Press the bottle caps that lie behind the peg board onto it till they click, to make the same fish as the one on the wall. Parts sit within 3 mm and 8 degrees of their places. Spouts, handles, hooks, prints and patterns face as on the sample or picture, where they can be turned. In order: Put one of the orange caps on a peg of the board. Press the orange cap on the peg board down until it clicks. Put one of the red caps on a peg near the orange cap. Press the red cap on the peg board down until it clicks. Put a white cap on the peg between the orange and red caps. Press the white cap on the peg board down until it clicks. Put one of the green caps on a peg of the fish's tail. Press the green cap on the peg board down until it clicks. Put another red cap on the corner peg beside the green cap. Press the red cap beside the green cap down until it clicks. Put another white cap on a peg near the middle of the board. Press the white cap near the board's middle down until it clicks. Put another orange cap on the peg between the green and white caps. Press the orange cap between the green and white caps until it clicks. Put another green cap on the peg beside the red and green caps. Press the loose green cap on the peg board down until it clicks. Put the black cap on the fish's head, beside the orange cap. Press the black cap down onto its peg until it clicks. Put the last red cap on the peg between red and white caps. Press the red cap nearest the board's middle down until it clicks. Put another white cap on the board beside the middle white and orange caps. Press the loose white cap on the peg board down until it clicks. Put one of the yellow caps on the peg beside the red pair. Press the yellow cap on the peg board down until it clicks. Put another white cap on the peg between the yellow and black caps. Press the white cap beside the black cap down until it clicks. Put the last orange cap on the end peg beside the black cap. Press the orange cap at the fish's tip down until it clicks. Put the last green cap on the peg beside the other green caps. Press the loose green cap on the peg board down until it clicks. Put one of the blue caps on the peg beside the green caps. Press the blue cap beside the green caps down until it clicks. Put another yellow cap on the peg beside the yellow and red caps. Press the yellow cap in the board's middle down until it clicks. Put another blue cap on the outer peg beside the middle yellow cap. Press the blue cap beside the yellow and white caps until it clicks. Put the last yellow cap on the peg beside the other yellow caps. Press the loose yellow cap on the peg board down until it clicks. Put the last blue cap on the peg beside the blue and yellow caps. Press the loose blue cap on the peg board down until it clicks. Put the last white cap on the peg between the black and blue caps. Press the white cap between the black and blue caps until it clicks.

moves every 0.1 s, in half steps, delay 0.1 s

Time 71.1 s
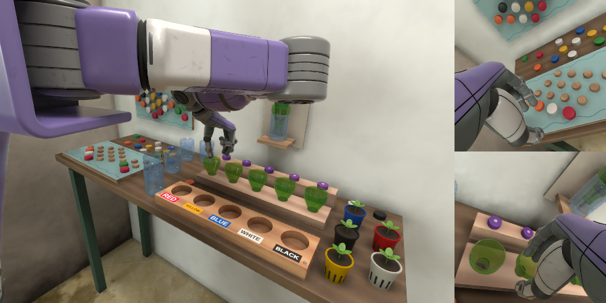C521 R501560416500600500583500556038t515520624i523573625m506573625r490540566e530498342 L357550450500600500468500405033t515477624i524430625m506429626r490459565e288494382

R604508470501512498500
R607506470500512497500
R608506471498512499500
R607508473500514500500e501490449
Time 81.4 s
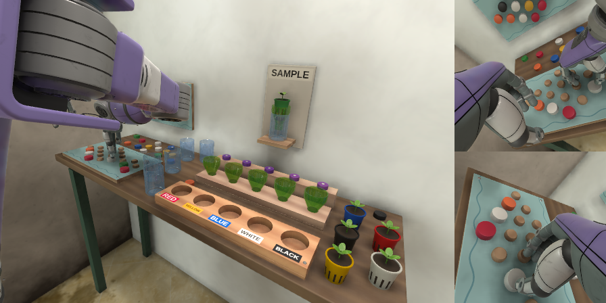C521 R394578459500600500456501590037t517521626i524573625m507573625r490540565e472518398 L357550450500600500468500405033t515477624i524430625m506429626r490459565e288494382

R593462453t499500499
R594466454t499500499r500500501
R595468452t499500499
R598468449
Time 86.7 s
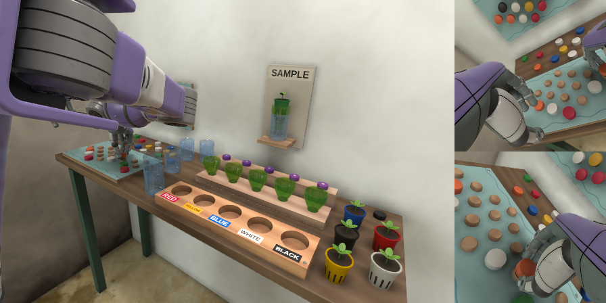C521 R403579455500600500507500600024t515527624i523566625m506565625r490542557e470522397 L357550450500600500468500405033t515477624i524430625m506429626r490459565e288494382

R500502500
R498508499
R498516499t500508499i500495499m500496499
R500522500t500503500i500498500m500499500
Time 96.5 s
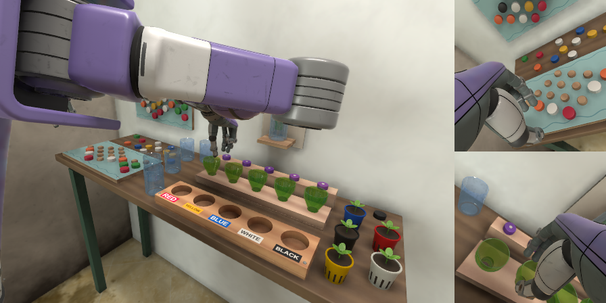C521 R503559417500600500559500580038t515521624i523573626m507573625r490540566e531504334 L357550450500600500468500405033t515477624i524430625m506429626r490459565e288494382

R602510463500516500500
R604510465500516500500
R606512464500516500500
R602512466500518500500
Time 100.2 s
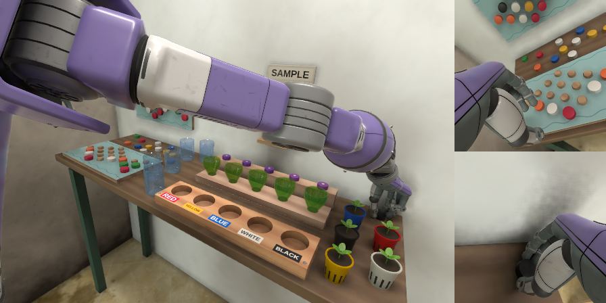C521 R609588387500600500596500528026t515526625i524566625m506567625r490540565e528514340 L357550450500600500468500405033t515477624i524430625m506429626r490459565e288494382

R488476505500498500500r500500497
R474454509500496500500t501510498i499493499m500495499r500500497
R446440514502490501500i499493498r500500497
R422442518502484501500t502511498r500500497
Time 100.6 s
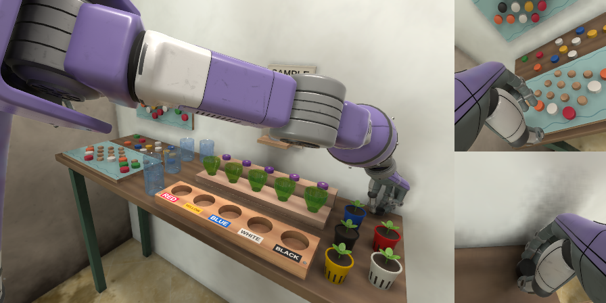C521 R605581388500600500595500530024t515527624i524565626m507566625r490540562e531507330 L357550450500600500468500405033t515477624i524430625m506429626r490459565e288494382

R407446520500480500500t502508498i499495498m499497499r500501497
R400452522500478500500t502506498i499496499m499498499r500501497
R397460523500474503500t501505499i499497500m500499500
R396466524500472503500i499496499r500501500
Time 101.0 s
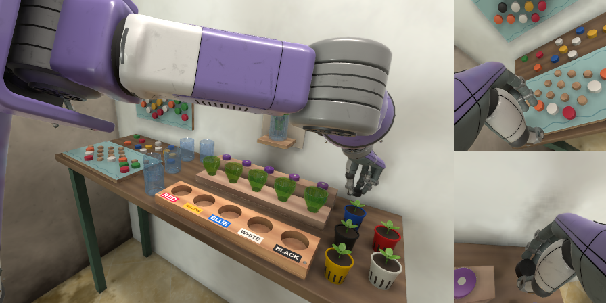C521 R583569393501600500589499546025t516526624i524565626m506566625r490541558e531499315 L357550450500600500468500405033t515477624i524430625m506429626r490459565e288494382

R396470527499472502500t500509498i499494498m500497499
R393472530499470502500r500501500
R396476530500470503500t501508498i500495499r500501499
R393480533500470503500t501509498
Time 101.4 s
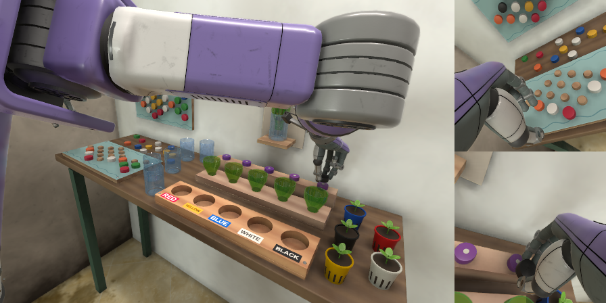C521 R561563399501600500577499564024t515527624i524565625m506566625r490542558e530496310 L357550450500600500468500405033t515477624i524430625m506429626r490459565e288494382

R393484533499470502500t501511498i499494499m500496499r500500499
R394484536499470502500t501510498r500500499
R394486538499470502500t501509498m500497499
R400488538500472500500t501506498i499495498m500498499
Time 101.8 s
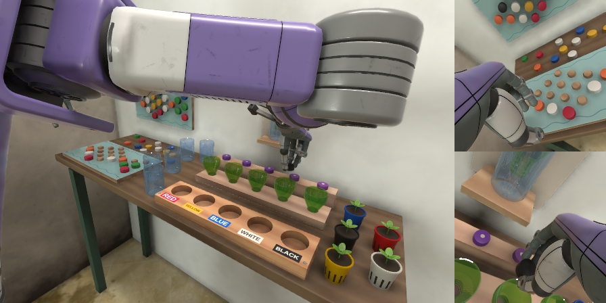C521 R538560406501600500561500579024t515527624i524565626m506566625r490543556e531497313 L357550450500600500468500405033t515477624i524430625m506429626r490459565e288494382

R398490540502472501500t501505499i499496499r500500501e506506536
R396490543500472503500t501504499i500497499m500499500r500499502
R400488544499474502500t501508498i500496499m500498499
R399492545500476500500t501512498i499493499m500496499
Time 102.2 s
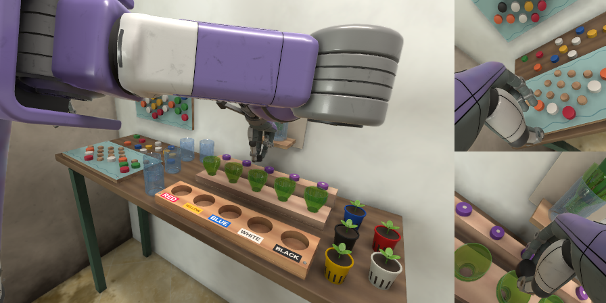C521 R516557415500600500544500590024t515526624i524565626m506566625r490542558e532499322 L357550450500600500468500405033t515477624i524430625m506429626r490459565e288494382

R400494546500478500500t501512497i499493498r500501499
R399492548502478501500m500495499r500501498
R399492551500480503500t501508498i499494498m500497499
R402492551499482502500t501506499i499495499m500498499
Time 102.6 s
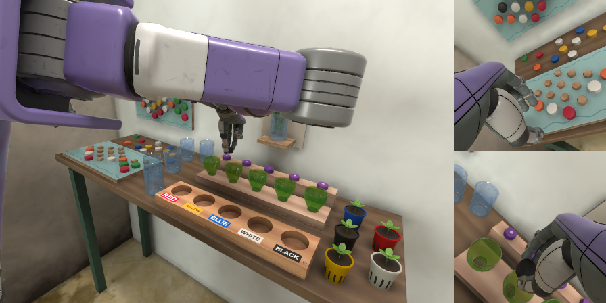C521 R497556424500600500531500595023t515527624i524565626m506566625r490543557e530504339 L357550450500600500468500405033t515477624i524430625m506429626r490459565e288494382

R402492551500484500500t501505499i499496499r500500501e475508594
R402492551500484500500r500499502e469508592
R401492552500484500500m500499500e461510593
R408494550502484501500e459510583
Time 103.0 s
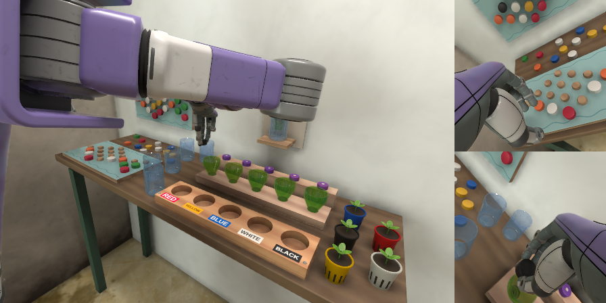C521 R473554436500600499518501598024t515526624i524565626m506566625r490542558e523506358 L357550450500600500468500405033t515477624i524430625m506429626r490459565e288494382

R424496540503482500500t501508499m500498500
R443498527500482500500m500497499
R470498514500488500500t500507499
Rt500505499m500498499
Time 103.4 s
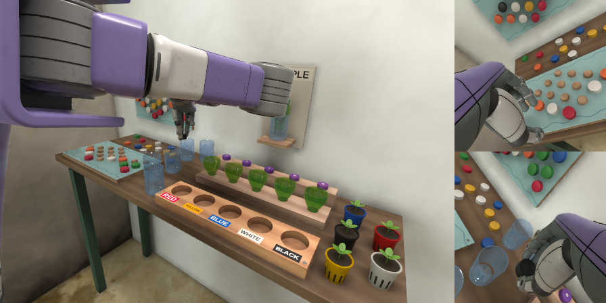C521 R461553442500600500507500600024t516527625i524565626m506566625r490542558e517507369 L357550450500600500468500405033t515477624i524430625m506429626r490459565e288494382

R500500500t500504499i499496499m500499500r500500501
Rt500503499i499497499r500500502
Rm500500499r500499503
Rt501503500i500498500 B501504500
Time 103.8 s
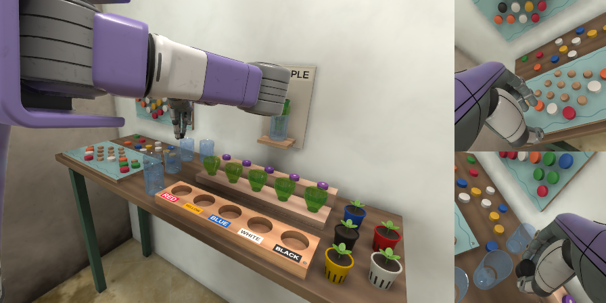C521 R461553442500600500506500600025t515526624i523565625m506566625r490541560e518507369 L357550450500600500468500405033t515477624i524430625m506429626r490459565e288494382

Rt501505499m500499500r500499502 B502510500
Rt501509498i500495499m500497500 B504516500
Rt501510497i499494498m500496499r500501498 B506522500
Rt501507499m500497499r500500497 B508528500
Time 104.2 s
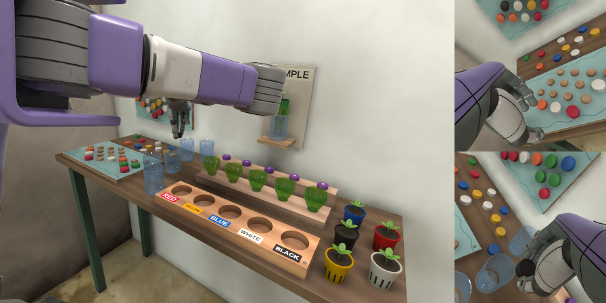C521 R456553446500600500506500600024t515527624i524565626m506566625r490541561e512507372 L352550453500600500468500405033t515477624i524430625m506429626r490459565e283494385

Rt501505499i499496499m500498499r500501497 B509532500
Rt501506499m500498499 B509534501
R500500500 B509535501
Rt500506499 B509535500
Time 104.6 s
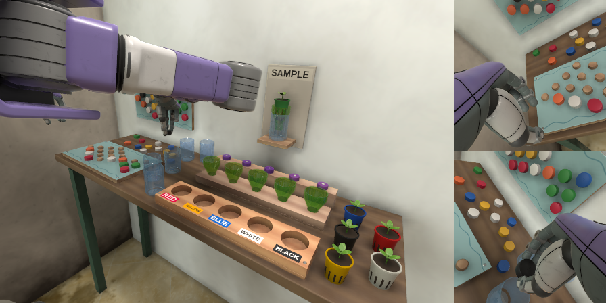C521 R443553454500600500506500600024t516526624i524565626m506566625r490542559e500507381 L339550461500600500468500405033t515477624i524430625m506429626r490459565e271494393

Rt500505499m500499500r500500501 B508533500
B507529500
B506524500
Rt501504499i500497499r500500501 B505519500
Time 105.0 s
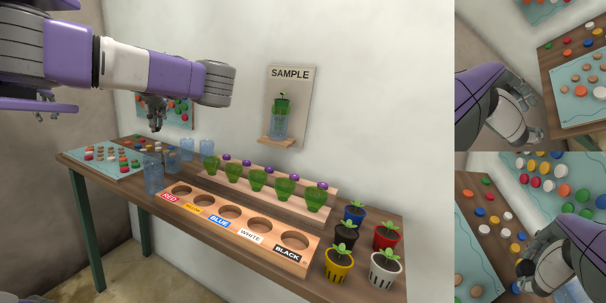C521 R433553461500600500506500600025t515526624i524565626m506566625r490542559e489507387 L329550468500600500468500405033t515477624i524430625m506429626r490459565e260494401

B504514500
Rr500499502
Rt501506499i499496499m500498499
Rt501511498i499494499m500496499r500500499
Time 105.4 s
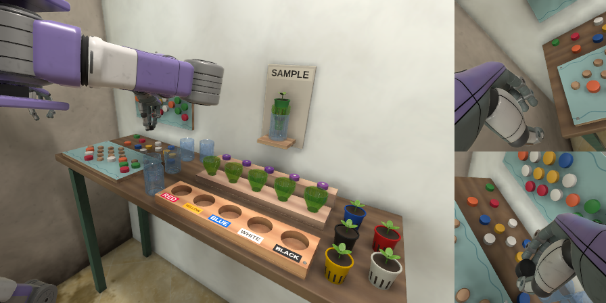C521 R428553464500600500506500600025t515526624i524565625m506566625r490541561e486507390 L325550471500600500468500405033t515477624i524430625m506429626r490459565e256494403

Rt501512497i499493498m500495498r500500497
Rt501511498m500496499
Rt500508498i499494499m500497499r500501497
Rt500506498i499496499m500498499
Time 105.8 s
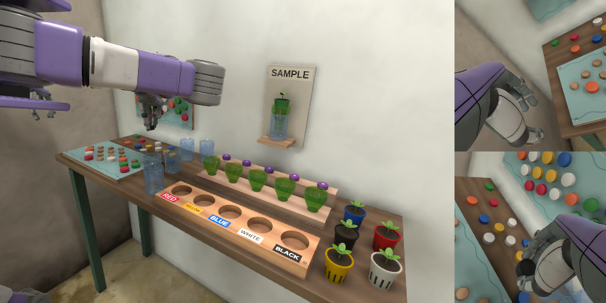C521 R429553463500600500506500600024t515527624i524565625m506566625r490541558e486507389 L325550471500600500468500405033t515477624i524430625m506429626r490459565e257494403

Rt501505499m500499500r500501500
Rt501504499i499497499r500500502
Rt501507499i499496499m500498499
Rt501509498i499495499m500497499
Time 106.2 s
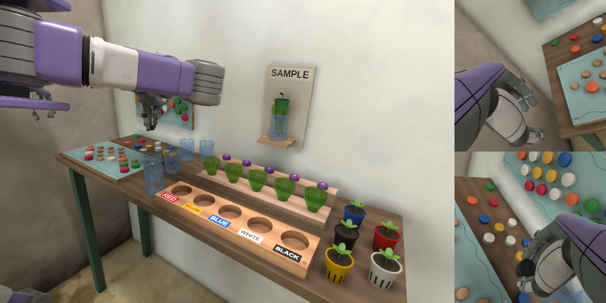C521 R429553463500600500506500600025t515526624i524565626m506566625r490542559e486507390 L325550471500600500468500405033t515477624i524430625m506429626r490459565e257494403

R493504502500498500500t501510498r500500498
R470514511500492500500t501509498r500501498
R445526522500484500500t501507498r500501498
R423534529500480500500t501506499i499495499m500498499
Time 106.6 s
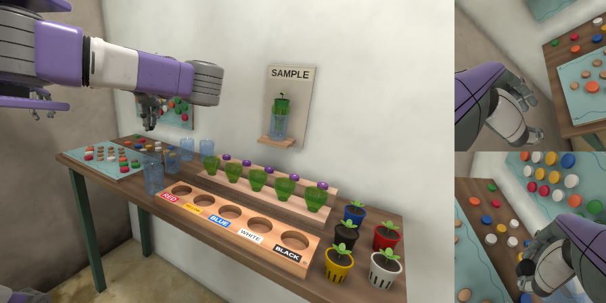C521 R423556465500600500500500600024t515527624i524565626m506566625r490543557e483509393 L325550471500600500468500405033t515477624i524430625m506429626r490459565e257494403

R411536534500478500500t501505499i499496499r500499501
R404538536500478500500t501506499i499495499
R404538536502480501500
R404538536502480501500t500507499
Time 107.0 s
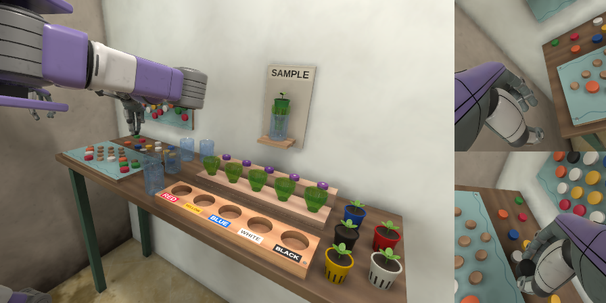C521 R406563472500600499486501599024t516526624i524565626m506566625r490542558e470514405 L325550471500600500468500405033t515477624i524430625m506429626r490459565e257494403

R405538535500480500500
R402538535500480500500t500506499i499496499
R402536535502480501500t501505499m500499500r500500501
R405536535502478501500t501504499i500497499
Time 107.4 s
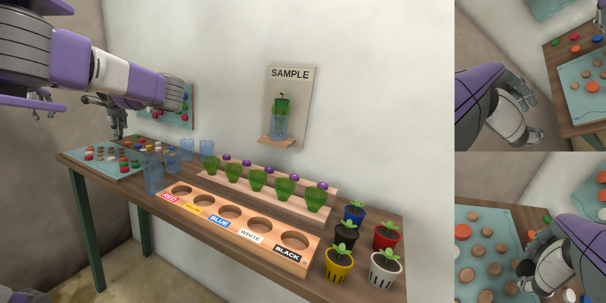C521 R385571479500600499472501596024t515526624i523565626m506566625r490542558e452517415 L325550471500600500468500405033t515477624i524430625m506429626r490459565e257494403

R411534534503478500500t501503499r500499502
R429528529503480500500i500498499m500499500r500499503
R449520520502486501500
R472510511502492501500t501508498i499496499m500498499
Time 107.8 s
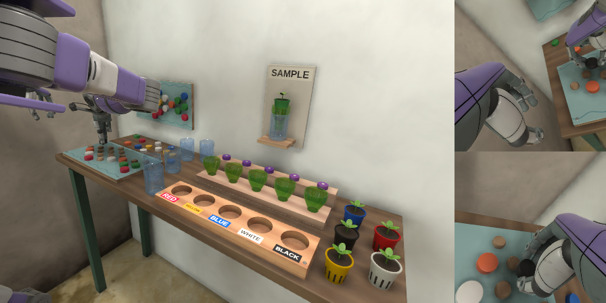C521 R368578486501600500457500590025t515526624i524565626m506566625r490541561e437519419 L325550471500600500468500405033t515477624i524430625m506429626r490459565e257494403

Rt501512497i499493498m500495498r500501498
hold
Rr500501497
Rr500501497
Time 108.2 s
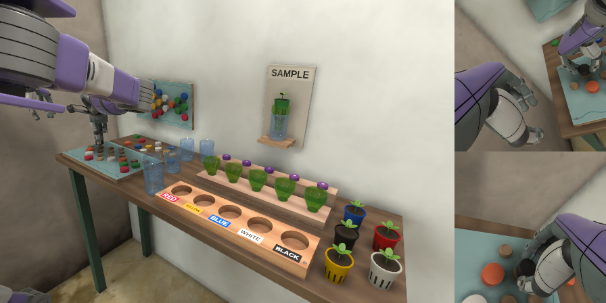C521 R366579487500600500456500590024t515527624i524565625m506566625r490542559e436519419 L325550471500600500468500405033t515477624i524430625m506429626r490459565e257494403

hold
R501500498r500501498
hold
hold
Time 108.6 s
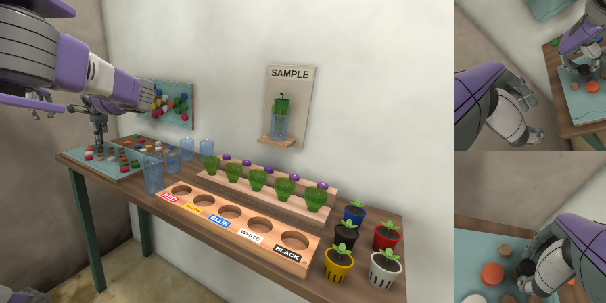C521 R366579486500600500456500590024t515527624i524565625m506566625r490543556e436520419 L325550471500600500468500405033t515477624i524430625m506429626r490459565e257494403

hold
R499510502
R499518502t501509498i499495499m500497499
R500522500t500503500i500498500m500499500
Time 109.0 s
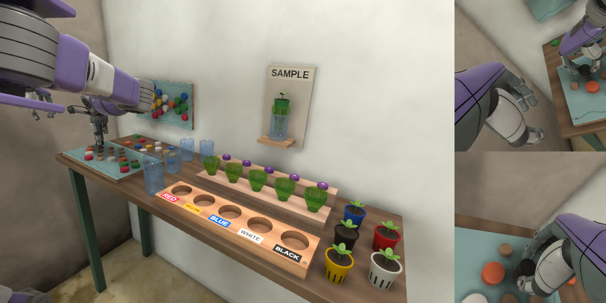C521 R366581487500600500456500590024t515527624i524565625m506566625r490543556e435520419 L325550471500600500468500405033t515477624i524430625m506429626r490459565e257494403

R500520500t500499500i500501500m500501500
R500514500t500499500i500501500m500501500
R500504500t500498500i500502500m500502500
R500486500t500498500i500502500m500502500
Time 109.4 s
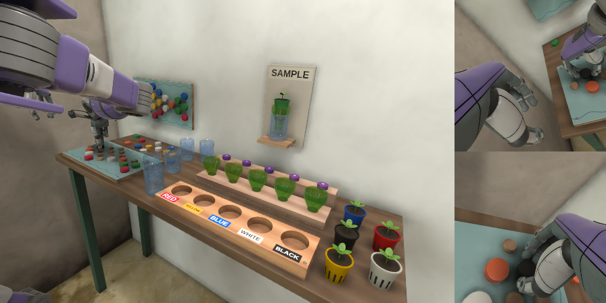C521 R366584487500600500456500590027t515525624i524567626m506567625r490543556e435522418 L325550471500600500468500405033t515477624i524430625m506429626r490459565e257494403

R499474502m500502500
R493476515i500503500m500502500r500499502
R487488528r500498506
R487498528m500501500r500497507
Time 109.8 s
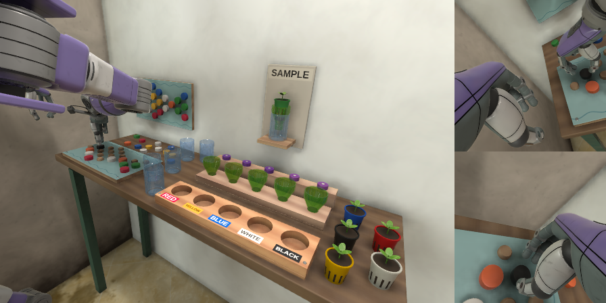C521 R364579490500600500456500590032t515524624i524570626m506570625r490541560e432519420 L325550471500600500468500405033t515477624i524430625m506429626r490459565e257494403

R490508521r500498506
R495520509r500499504
R499526502i499500500
R501528498
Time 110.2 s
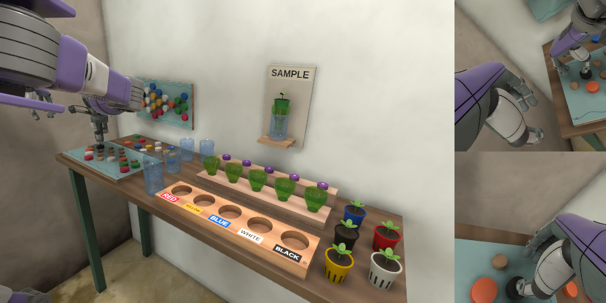C521 R363581492500600500455500590033t514523624i524571626m506570625r490540565e428519420 L325550470500600500468500405033t515477624i524430625m506429626r490459565e257494403

R503532500
hold
Rt502501501
hold
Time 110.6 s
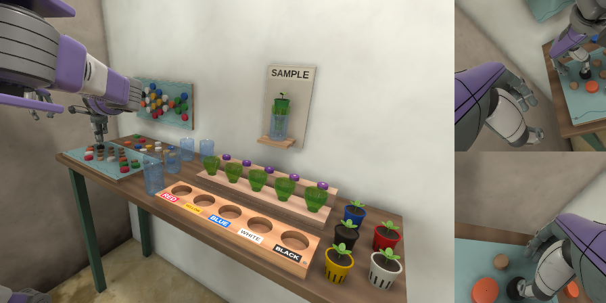C521 R363581492500600499455501589033t514522624i523571626m506570625r490540565e427519420 L325550470500600500468500405033t515477624i524430625m506429626r490459565e257494403

hold
R520504488502504501500t503501502 L523502519500504500500t500503500i500497500m501498500
R539480476502510501500 L549506539500506500500
R565468463504516501500 L570514554500508500500i500498500
R582466449503518500500t500499500r500500501e603496475 L581522559500508500500
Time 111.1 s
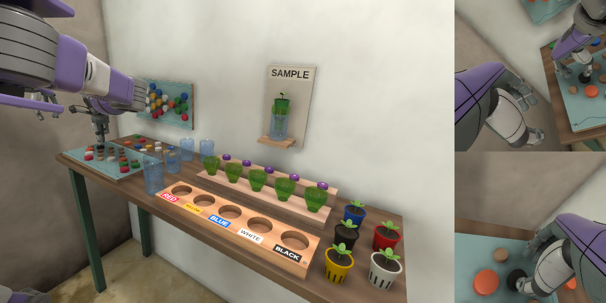C521 R368579489500600499460501591032t516523625i523571626m506570625r490540565e438518419 L332551476500600500465500406037t515479624i524427625m507427626r490459565e261495414

R592472441500518500500t499500499 L586530560500508500500
R593472440499518502500 L586536563502508501500
R593474440499518502500 L584540561500508500500
R593472440498518499500 L581540559501508498500e572512569
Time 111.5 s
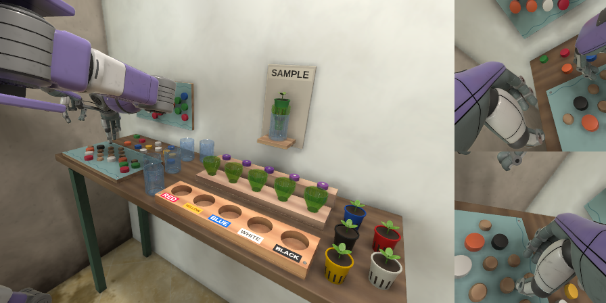C521 R387572477499600501472499596032t516523625i523571626m506570625r490540566e460517411 L350558489500600499459499409038t515480624i524427625m507427626r490459565e276498433

R593472440498516499500 L581542559503508500500
R592472441498516499500 L580542560503508500500
R595470441498516499500 L583544560501508498500
R595472441497516500500 L580546560500508500500
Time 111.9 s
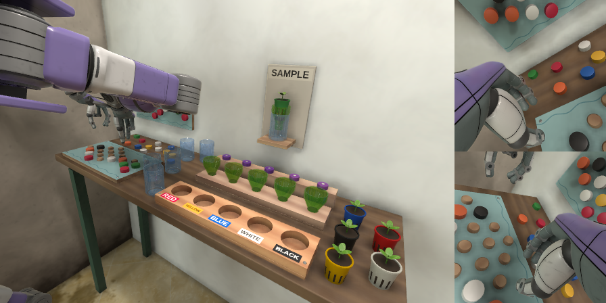C521 R406566465500600501484499599032t515523624i523571626m506570625r490540566e477514398 L367566501500600499454500411038t515480624i524427625m507427626r490459565e294502446

R593474440497516500500 L579546559502508501500
R593474440498516499500 L580546560503508500500
R592474441498514499500 L579544559501508498500e607526522
R593474440497514500500 L579544559501508498500e615526516
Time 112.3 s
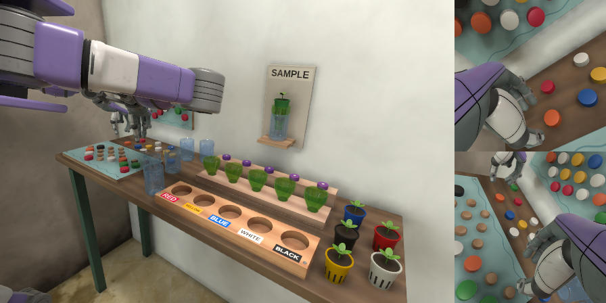C521 R426561452500600501496499600032t515523624i523571626m506570625r490540566e491509380 L384576514500600499449499414038t515480624i524427625m507427626r490459565e316508452

R592474441497516500500 L564534549503506500500
R593476440498516499500 L550528537503506500500
R592476441500516500500 L526512522
R592478441500516500500 L506506508
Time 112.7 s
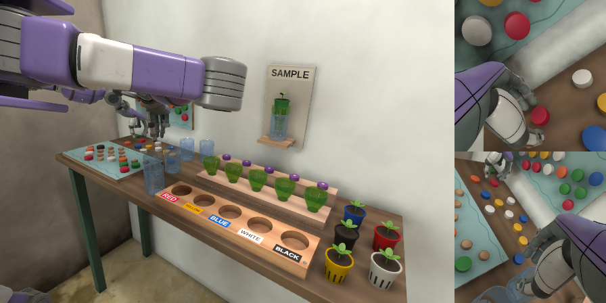C521 R446555440500600500507500600032t515523624i523571626m506570625r490540566e499503358 L397583523500600499444500417038t515480624i524427625m507427626r490459566e333513453

R593480440498518499500
R592482441498518499500
R592486441500518500500
R590488443500518500500
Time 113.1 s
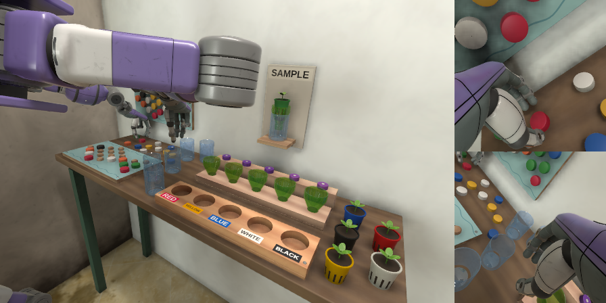C521 R466551427500600500520500598032t515523624i523571626m506570625r490540566e499496335 L397583523500600500445500417038t515480624i524427625m507427626r490459566e333513453

R575494451500518500500
R557498464500514500500
R534500479498508499500
hold
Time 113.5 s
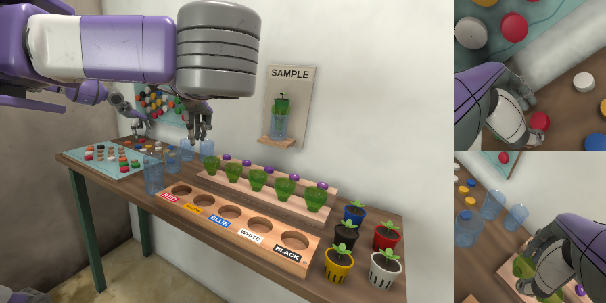C521 R481550418500600501531499595032t515523624i523571626m506570625r490540566e496492322 L397583523500600500445500417038t515480624i524427625m507427626r490459566e333513453

hold
hold
hold
hold
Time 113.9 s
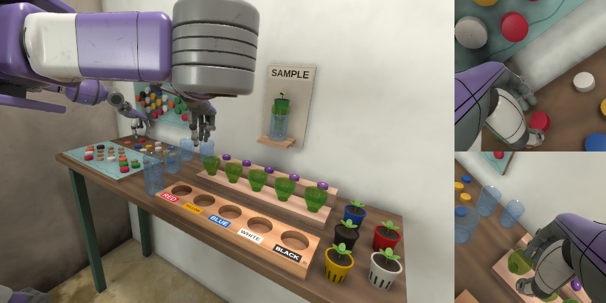C521 R481550417501600500531500595032t515523624i523571626m506570625r490540566e496492322 L397583523500600500445500417038t515480624i524427625m507427626r490459566e333513453

L503500500
hold
hold
hold
L497512500
